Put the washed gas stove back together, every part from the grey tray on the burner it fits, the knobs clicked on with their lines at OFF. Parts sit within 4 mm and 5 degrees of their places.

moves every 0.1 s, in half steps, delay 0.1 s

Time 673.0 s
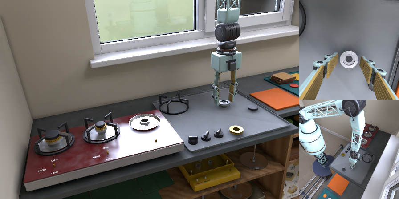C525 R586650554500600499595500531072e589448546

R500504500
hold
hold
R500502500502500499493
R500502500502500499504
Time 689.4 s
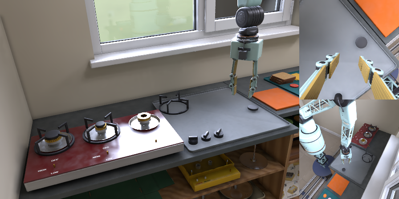C525 R605633537499600499583501444064e605430542

R562548521
R533544514
R509528505502500496500
hold
hold
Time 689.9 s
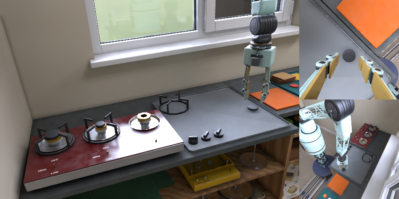C525 R619643542499600500581501441064e619441551

hold
R498522501
R498542501
R498552501
R498540501500500500478
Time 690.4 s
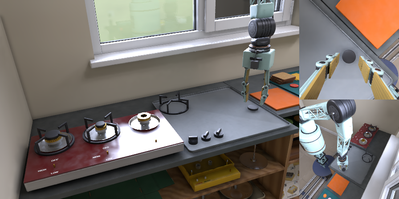C525 R619647542500600500581500441064e617445553

R499524498
R500514500
hold
hold
hold
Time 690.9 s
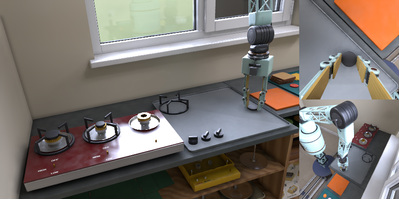C525 R618653542500600500581500441048e616451555

hold
hold
R492480496
R478460492
R450444484500498500500
R424446478500494500500
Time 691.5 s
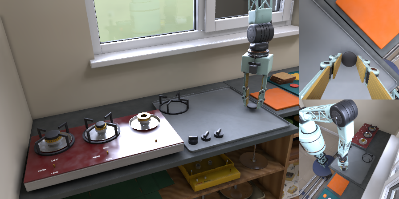C525 R617650541500600500581500441048e615448553

R405454470499488498500
R397464467500484500500
R393472469498478501500
R393478469497474503500
R395478468498472504500
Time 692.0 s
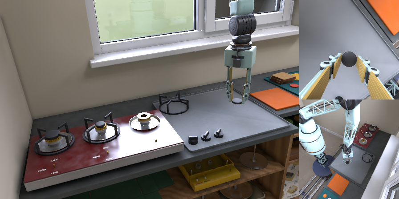C525 R593639534501600501587499451048e589436540

R393480469500472503500
R393478469500472503500
R395480468500472503500
R395480468498474504500
R395480468498474504500
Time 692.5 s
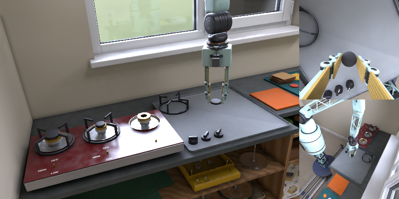C525 R566633525501600501596499473048e565431525

R392480470498472501500
R396480469500472500500
R398480468501472502500
R398482468501472502500
R394482466501472502500
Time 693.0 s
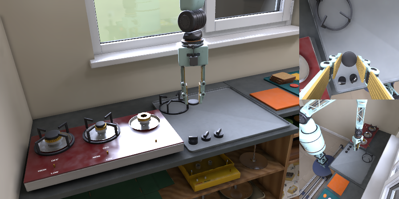C525 R539628517501600499600499497048e547426507

R392480465501474502500
R392478465500474503500
R391480466500474503500
R391486466498476504500
R394492466498482504500
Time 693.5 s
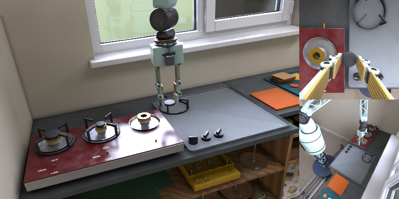C525 R511622508502600501598498521048e533424489

R398502468498488504500
R405516470500494503500
R431530480500496503500
R463536490
R487526497
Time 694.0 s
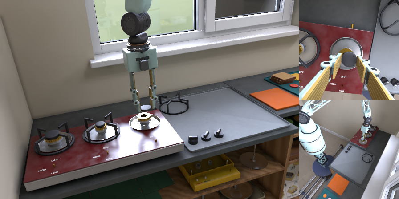C525 R486625500503600500595497532048e520431478

hold
hold
hold
hold
hold
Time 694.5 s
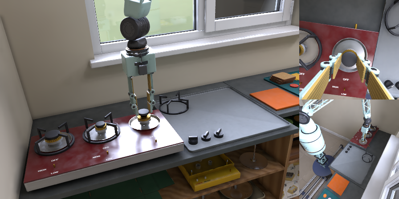C525 R485628500500600500595500531048e520432479

R500502500
R500506500
R500508500
R500510500
R500512500
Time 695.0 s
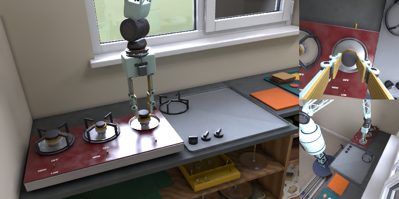C525 R485629500500600500595500531048e519433479

R500514500
hold
hold
R500500500500500500504
hold
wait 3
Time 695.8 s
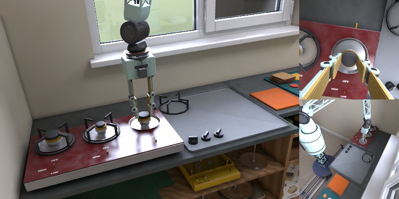C525 R485631500500600500595500531048e518435480

R502502499500500500513
hold
R500500500
hold
hold
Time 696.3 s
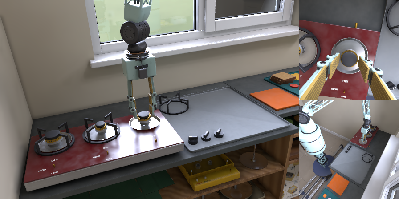C525 R485631500500600500595500531061e518435480

hold
R501478502
R505456509
R521448535500504500500
R537462560500508500500
R548482582498520501500
